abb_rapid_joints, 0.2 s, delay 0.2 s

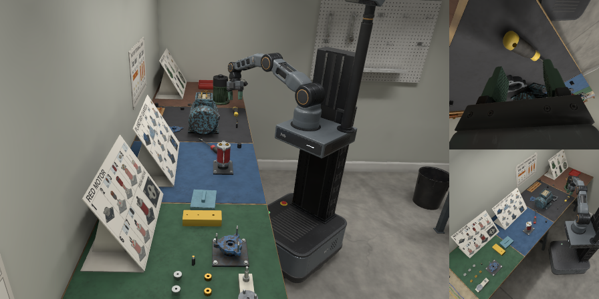R joints 96 64 50 10 85 -113, 33 -560 97, 21 30 -93, -27 93 23, 59. Torso joints 506. Base. Camera 1606 998 840, -62 -64 -45, -73 68 4
MoveAbsJ [96.2,63.7,50.0,10.4,85.1,-113.3], vmax, fine, tool0;
g_MoveTo 58.7;
Set_torso [506.2];
Set_base [0.0,0.0,0.0];

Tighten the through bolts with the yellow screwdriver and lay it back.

MoveAbsJ [96.5,66.0,47.1,10.9,86.5,-129.2], vmax, fine, tool0;
Set_base [-0.4,0.0,0.0];
